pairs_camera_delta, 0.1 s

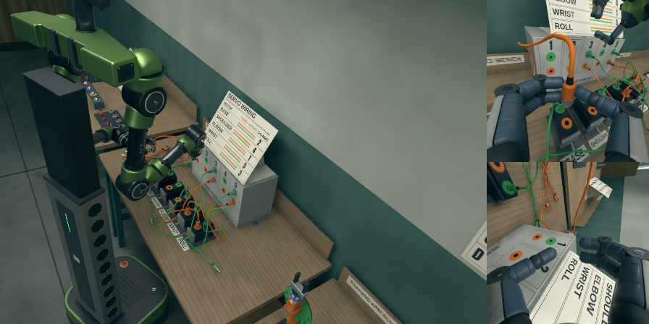R -267 -86 1830, -30 -17 94, -16 -96 -22, 30, tips 0 -24 129, 12 23 130, -12 23 131. L -452 -75 1893, 95 19 23, 8 57 -82, 11, tips 0 15 128, 12 -13 129, -12 -14 129. Base. Camera 1359, 11 -80 -59

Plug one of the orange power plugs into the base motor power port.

R: position x=+0 y=+0 z=+0 rotation rx=-0.1 ry=+0.0 rz=+0.0 grip=+1 thumb thumb_x=+0 thumb_y=+0 thumb_z=+0 index index_x=+0 index_y=+1 index_z=+0 middle middle_x=+0 middle_y=+1 middle_z=+0 | L: position x=-7 y=+44 z=+12 rotation rx=+1.2 ry=+1.7 rz=+0.2 grip=-11 thumb thumb_x=+0 thumb_y=-17 thumb_z=-10 index index_x=+0 index_y=+16 index_z=-11 middle middle_x=+0 middle_y=+15 middle_z=-9 | base forward=+0 left=+0 turn_left=+0.0
